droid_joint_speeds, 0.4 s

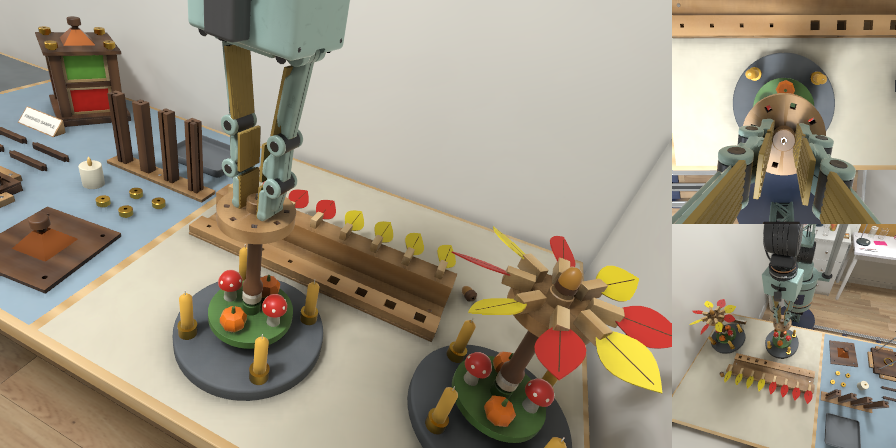R joints 1 18 112 0 51 7, 663 -12 246, 0 0 -100, -14 -99 0, 23. Torso joints 18. Camera 303 -232 512, 77 26 -58, 42 -90 15

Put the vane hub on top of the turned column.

[0.00, 0.01, 0.01, 0.00, -0.01, -0.03, 0.93, 0.000]
